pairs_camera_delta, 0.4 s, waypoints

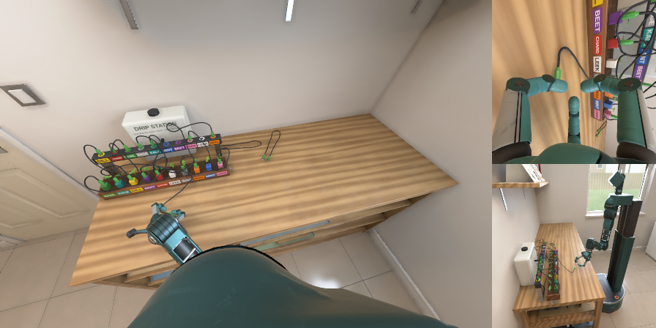R -320 197 674, -27 -20 94, 46 -89 -6, 24, tips 0 -20 136, 17 10 136, -18 10 136. Base. Camera 709, 0 -64 -77

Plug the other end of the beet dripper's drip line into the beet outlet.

position x=-4 y=+3 z=+8 rotation rx=-18.8 ry=+7.6 rz=+25.7 grip=+1 thumb thumb_x=+0 thumb_y=+0 thumb_z=+0 index index_x=+0 index_y=+0 index_z=+0 middle middle_x=+0 middle_y=+0 middle_z=+0 | base forward=+0 left=+0 turn_left=+0.0
